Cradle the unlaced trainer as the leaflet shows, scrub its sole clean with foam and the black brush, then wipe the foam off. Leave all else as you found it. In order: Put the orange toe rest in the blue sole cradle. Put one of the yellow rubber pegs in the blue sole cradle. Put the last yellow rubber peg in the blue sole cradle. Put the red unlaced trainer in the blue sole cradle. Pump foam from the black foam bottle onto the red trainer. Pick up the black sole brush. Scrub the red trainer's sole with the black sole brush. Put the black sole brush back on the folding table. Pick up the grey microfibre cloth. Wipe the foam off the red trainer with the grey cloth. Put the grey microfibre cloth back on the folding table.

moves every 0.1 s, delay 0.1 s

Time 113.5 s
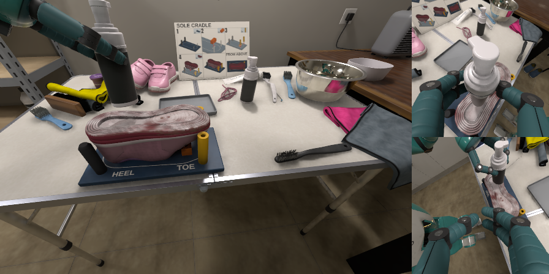C541 R499493302440578484514530594004t500489645i512510647m488510647e603442284 L462515315561567542565488425027t500523644i512479646m488478646e384511239 E494541

R467500496499500499500 L520500461493510501500
R475499497 L515500469494508500500
R484499499 L509500481497505500500
R493500499 L504500491
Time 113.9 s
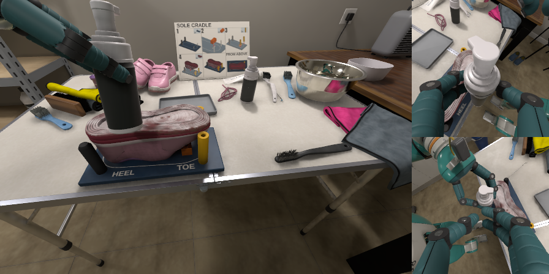C541 R485493301441579483514531594004t500489645i512510647m488510647e591442291 L470516298565571527554482418027t500523644i512479646m488478646e384511238 E494541

hold
L500500500499500500500
hold
hold
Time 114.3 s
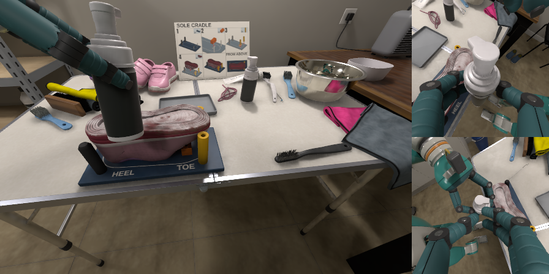C541 R483493300441579483514531594004t500489645i512510647m488510647e590442292 L471516296565571525553481417027t500523644i512479645m488478646e383511238 E494541

R488501500 L501499501
R476502499
R471502498e472496509
R473503498501500500500
